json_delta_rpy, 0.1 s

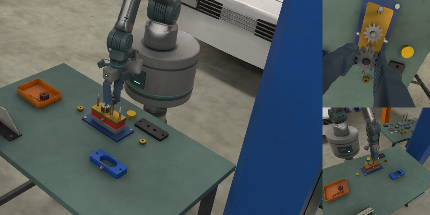R 437 237 138, 0 1 -100, -98 -20 -1, 31. Base. Camera 1369 1477 1170, -57 -60 -56, -77 62 12

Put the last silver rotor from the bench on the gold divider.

{"arm": {"position": {"x": -0.5, "y": 0.0, "z": -3.8}, "grip": 0.00}}
